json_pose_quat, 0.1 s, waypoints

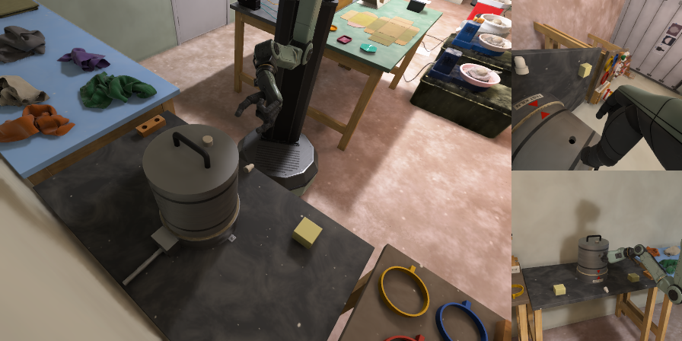R 619 -140 268, 82 -51 -27, 46 86 -22, 44, tips 20 11 149, 19 97 150, 8 53 90, -13 49 80. Base. Camera 1261 -72 816, -63 -3 -78, -14 99 8
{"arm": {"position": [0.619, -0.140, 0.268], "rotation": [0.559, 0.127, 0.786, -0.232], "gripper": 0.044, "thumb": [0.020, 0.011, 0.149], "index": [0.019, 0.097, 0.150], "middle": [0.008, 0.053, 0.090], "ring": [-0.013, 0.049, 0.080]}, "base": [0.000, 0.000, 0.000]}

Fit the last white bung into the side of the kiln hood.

{"arm": {"position": [0.618, -0.140, 0.263], "rotation": [0.526, 0.139, 0.809, -0.221], "gripper": 0.035, "thumb": [0.020, 0.019, 0.149], "index": [0.019, 0.090, 0.150], "middle": [0.007, 0.053, 0.090], "ring": [-0.013, 0.048, 0.080]}}
